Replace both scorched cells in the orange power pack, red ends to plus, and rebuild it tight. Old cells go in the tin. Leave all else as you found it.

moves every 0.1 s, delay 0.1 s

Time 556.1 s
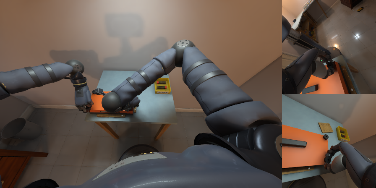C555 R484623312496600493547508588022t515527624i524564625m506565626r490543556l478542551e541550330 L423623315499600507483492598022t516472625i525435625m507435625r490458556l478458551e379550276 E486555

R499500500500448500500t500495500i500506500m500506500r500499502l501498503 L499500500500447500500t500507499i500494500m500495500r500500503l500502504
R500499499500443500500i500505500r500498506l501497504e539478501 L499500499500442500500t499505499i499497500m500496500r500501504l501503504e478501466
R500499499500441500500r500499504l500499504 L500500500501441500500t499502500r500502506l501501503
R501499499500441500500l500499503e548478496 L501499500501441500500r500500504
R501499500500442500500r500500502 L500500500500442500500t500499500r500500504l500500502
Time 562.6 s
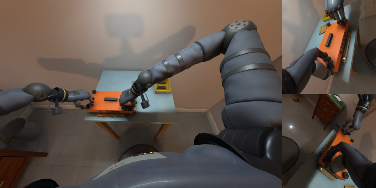C555 R484623311508600500400508504016t513531624i524563625m505563625r490543556l478542551e576541327 L423623315493600496418492443017t515470624i523439626m506437625r490458557l478458551e363547243 E486555

R499500501500541500500 L499500500499540500500
R499500501500546500500 L499500500500546499500
R500500501500552500500 L499500500500552499500e512505535
R500500501501556499500 L500500500499555500500
R500500502500558499500t505519494i498489496e452523506 L500499501499557500500e518501543
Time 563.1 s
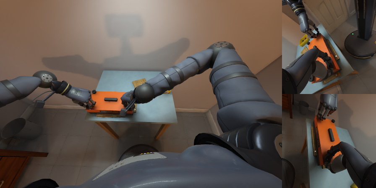C555 R484623311504600493440508580016t514531624i524563625m505563625r490543556l478542551e569556329 L423623315492600502404492526017t515471624i523439626m507438624r490457556l478458550e368551258 E486555

R500500502500559499500e449519504 L500500501500558500500
R500500501500559499500e445502502 L500500501500559500500
R501500500500558499500e446489499 L500499500499559500500
R501500500500558498500e452482497 L501499500499558501500
R501499500500544498500e466486496 L501499501499543501500
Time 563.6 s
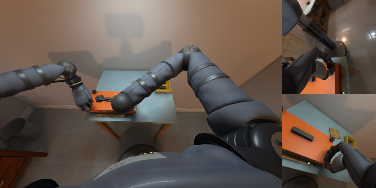C555 R484623311495600492542509591016t514531624i524562625m505562624r490543556l478542551e543556330 L423623315498600508478492597017t515471624i523440626m507438624r490457556l478458550e379550276 E486555

R501499500501521498500 L502499501499520500500
L502499500500506500500
hold
Ri498490497 Lt500482494i499510496m499508497
Rt502509498i499495499m500497499 L502499500500499500500t500491498i500505499m500504499
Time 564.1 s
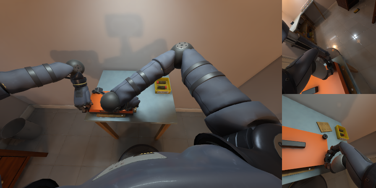C555 R484623311496600494557507582016t514531624i524562625m505562624r490543556l478542551e539554330 L423623315500600508496492600017t515471624i524440626m506438624r490457556l478458550e381549278 E486555

R500499500500499500500t500499500i500501500m500501500 L502499500500498500500t500501500i499500500m501500500
R500500500500493500500t500498500i500501500m500502500 L502499500500492500500t500502500i499498500m500498500
R500500500500485500500t500498500i500503500m500503500 L501500501500485500500t500502500i499497500m500497500
R500500501499471500500t500497500i500503500m500504500e514485502 L501500501500471500500t500503500i500497500m500496500e491501489
R500500500499455500500t500494500i500506500m500506500r500498502l500499502 L501500500500455500500t500505500i500490499m500494500r500502502l500501502
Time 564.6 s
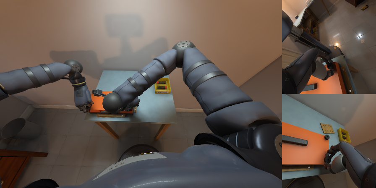C555 R484623312497600493536508593023t514527624i524566625m505566625r490543556l478542551e542551330 L423623315498600508472492596025t515474624i524435626m507434625r490457556l478458550e379550275 E486555

R500500500500445500500m501505500r500499503e533477502 L500500500500445500500t500504500i500491499r500501504l500501503e479503472
R500499499500442500500r500498506l501498505 L500500500500442500500r500503504l501502506
R500499499500442500500t501499500r500499505l500499504e546480498 L500499500500442500500i500499500r500501505l500501504e479499463
R500500499500442501500i499501500r500500504l500500503 L500499500500442499500i500501500r500500504l500500502
R500500499499443501500r500500502l500500502e539479492 L500499501501444499500i500502500r500500504l500500502e484495460
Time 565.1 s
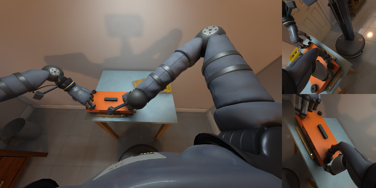C555 R484623311506600494437508577033t515522624i524571625m506571625r490541563l478540556e563540330 L423623315492600501403492522035t515478624i524428625m507429625r490459562l478460556e368551258 E486555

R500500499499446500500r500500502 L500500500501446500500r500500502
R500499500500456501500l501500501 L501499500500456500500r500500502
R499499501500474501500r500500502l501500501 L500500500500474499500r500500502l501500501
R500500501499488500500r500499501e497486497 L500500500500488499500m500499500l501500501
R500501501499493500500r500499501l500499501 L500500500500493500500
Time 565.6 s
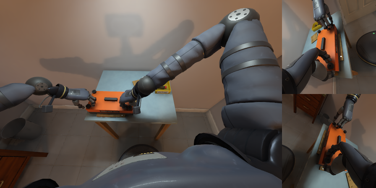C555 R484623311508600499403508522034t515522624i523571625m506571625r490541566l479540558e569529326 L423623315493600496409492458034t515478624i524429625m507429625r490460566l479460558e363549246 E486555

R500500500500494500500 L500500500500494500500l500501501
R500499499500494500500 L500500500500494500500
R500499500500494500500 L500500500500494500500
R500500500500494500500 L500500500501494500500
R500501500500494500500 L500500499500493500500
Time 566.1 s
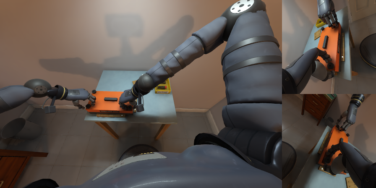C555 R484623311508600500401508511034t515522624i523571625m506571625r490540566l478539559e567525325 L423623315494600496415493448035t515478624i524429625m507428625r490460566l479461559e363549244 E486555

R500500500500494500500 L500500500500493501500e499495497
R500500500500494500500 L500499500500494501500
R501500500500493500500 L501500500500494500500
R501500500500493500500e486483494 L501500500500493500500
R500500499499493500500 L500500500500494500500
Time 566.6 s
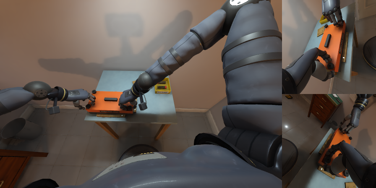C555 R484623311508600501400508498034t515522624i523571625m506571625r490540566l478539559e562519324 L423623315494600495422492438035t515478624i524429625m507428625r490460566l479461559e362548243 E486555

R499500499499494500500 L499500499500494500500
R500499500500494500500e483484493 L500500499500493500500
R502500499500493499500e486488494 L500500500500493500500
R501500500500493500500e490493496 L500500501500493500500
R498500501501487501500e521523511 L500500500500487500500
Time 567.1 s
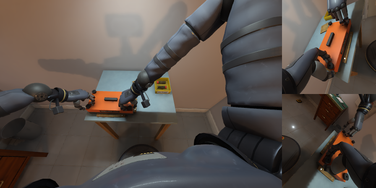C555 R484623311508600501401508486034t515522624i523571625m506571625r490540566l478539559e553511321 L423623315495600494431492428035t515478624i524429625m507428625r490460566l479461559e362548242 E486555

R499500500501478500500 L500499500500479500500
R502500500499473500500 L501499501500474500500
R503500501499472500500e529560512 L502500501500472500500
R501500500500469500500e513553508 L500500500500468500500
R500500499501463500500 L498500499500462500500
